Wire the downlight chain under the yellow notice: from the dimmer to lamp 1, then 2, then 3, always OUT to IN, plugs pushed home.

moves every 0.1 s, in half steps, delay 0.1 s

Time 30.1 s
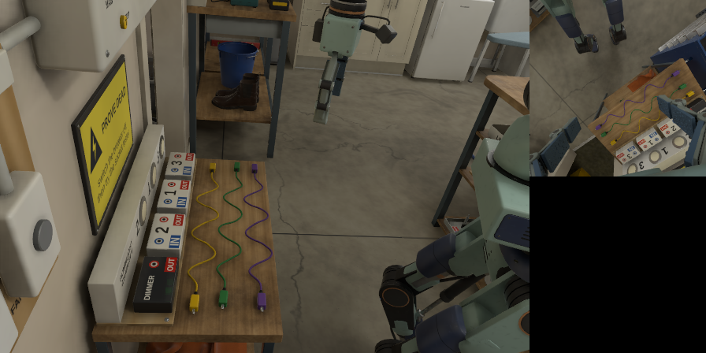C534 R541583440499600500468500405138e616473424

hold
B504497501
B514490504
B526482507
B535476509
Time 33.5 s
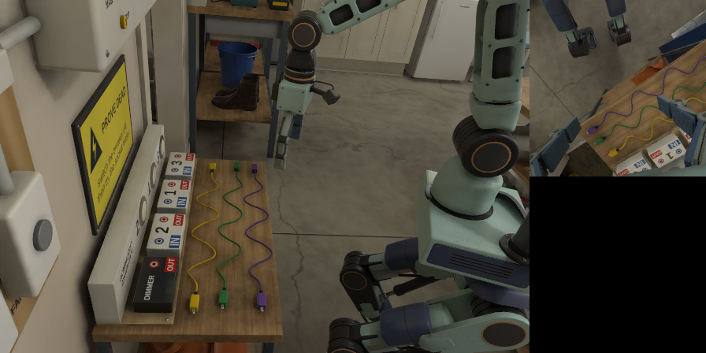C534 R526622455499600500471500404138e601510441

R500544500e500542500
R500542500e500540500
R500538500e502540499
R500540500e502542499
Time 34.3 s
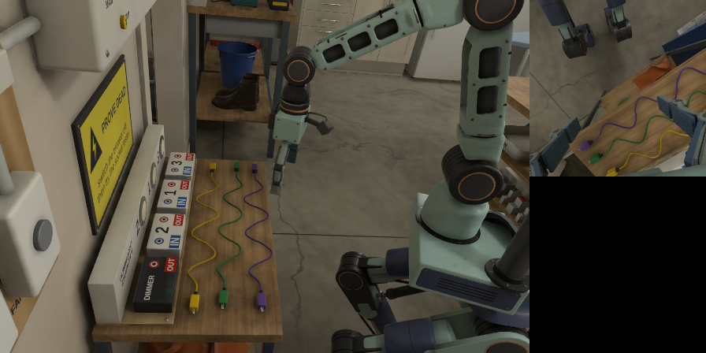C534 R526639455499600500472500404138e601528441

R500510500e502514499
hold
hold
R494492490497504497460
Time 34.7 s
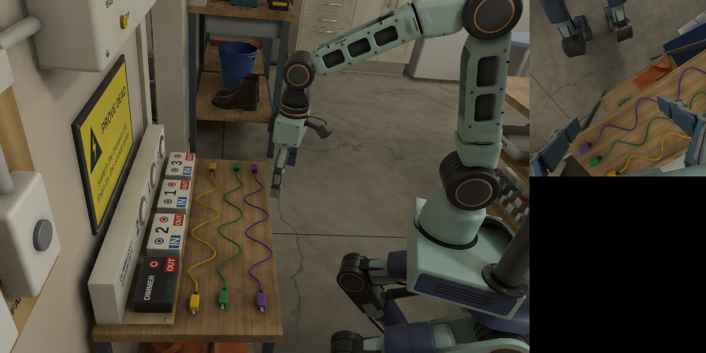C534 R526640455499600500472500404138e602530441

R484480476493512494460
R474470461488518492460
R465468449485524489460
R460474443482528486460
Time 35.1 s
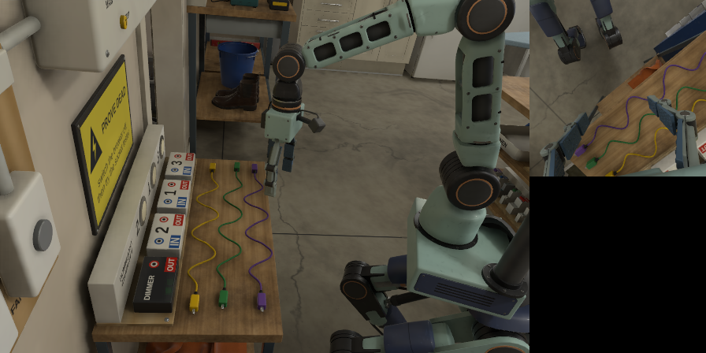C534 R521634447505600492459495409098e597531441

R460484441482528486460
R460494443482528486460
R460502443482528486461
R461508444480528487500
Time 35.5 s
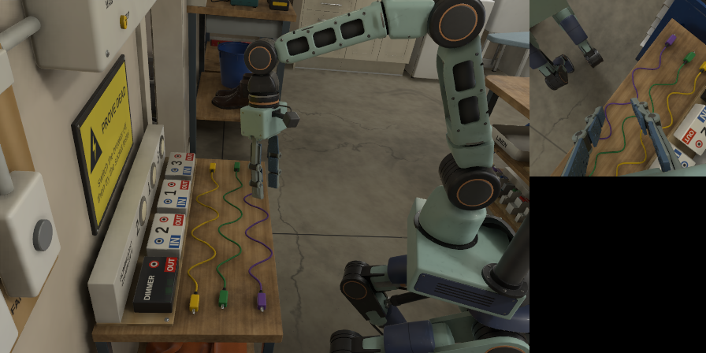C534 R512632435513596477440489421040e585537442

R464512447480530488500
R465512449480530488500
R465512449482528486500
R464514452482528486500
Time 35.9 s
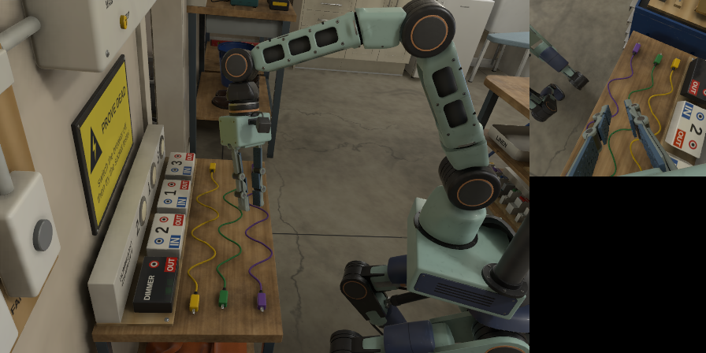C534 R504634423516591461423486438030e575542443

R465514449480530488500
R465514449480530488500
R465514449482530486500
R464516447482530486500
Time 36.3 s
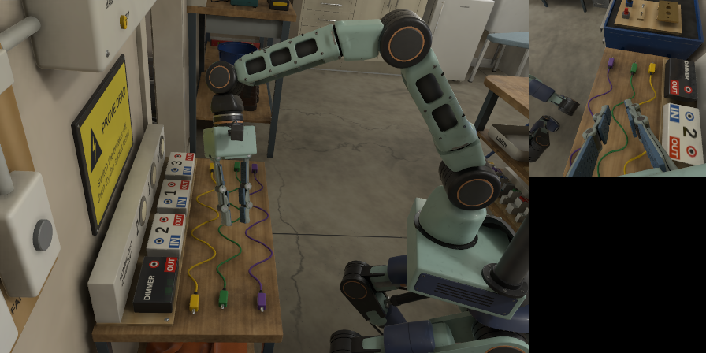C534 R496637412515582445410488458030e567548444

R464514447480528488500
R462514446480528488500
R461516444482530488500
R461516440482530488500
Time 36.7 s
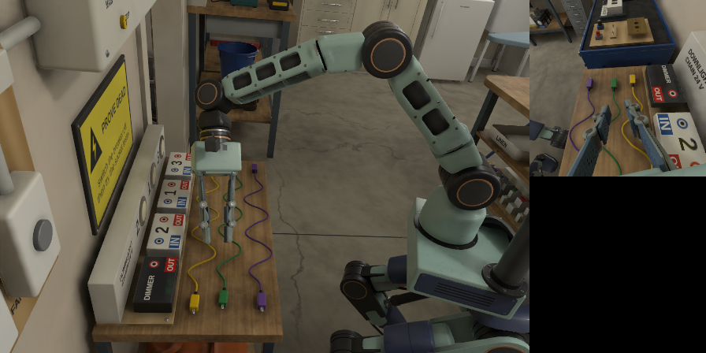C534 R488640400509573432402493480030e561554445

R462516442482528488500
R469514454486520491500
R479510468491514495500
R489504483495508498500
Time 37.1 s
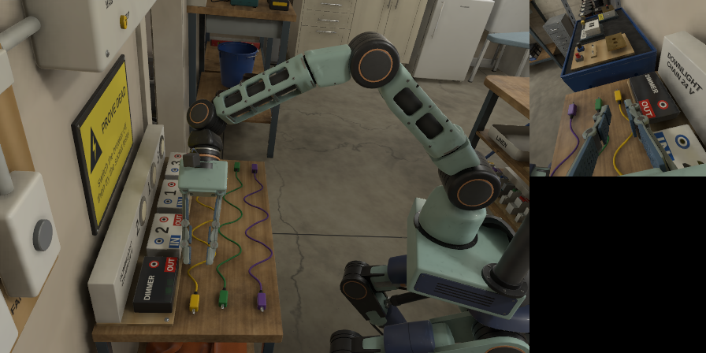C534 R482643390503565424400500496030e557559444

hold
hold
R500498500
hold
